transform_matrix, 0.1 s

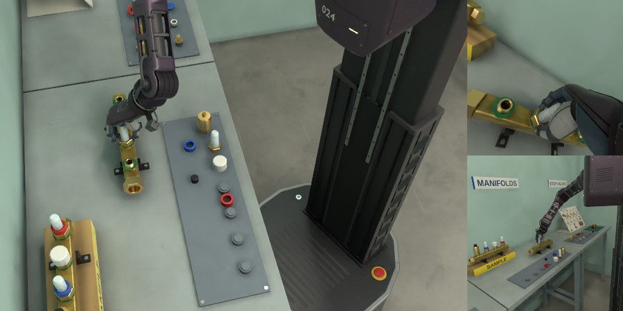R 454 -294 81, -1 1 -100, 71 -70 -1, 22, tips 10 22 104, 21 56 105, 5 56 105, -8 34 48, -18 34 43. Base. Camera 786 498 1123, -38 -46 -80, -77 63 0
matrix: 0.702 0.712 -0.007 0.454 0.712 -0.702 0.007 -0.294 0.000 -0.009 -1.000 0.081; gripper: 0.022; thumb: 0.010 0.022 0.104; index: 0.021 0.056 0.105; middle: 0.005 0.056 0.105; ring: -0.008 0.034 0.048; little: -0.018 0.034 0.043
base: 0.000 0.000 0.000

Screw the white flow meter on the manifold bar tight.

matrix: 0.945 0.326 -0.006 0.456 0.326 -0.945 0.007 -0.293 -0.003 -0.008 -1.000 0.081; gripper: 0.007; thumb: 0.017 0.048 0.094; index: 0.018 0.043 0.101; middle: 0.004 0.045 0.101; ring: -0.008 0.034 0.047; little: -0.017 0.034 0.043
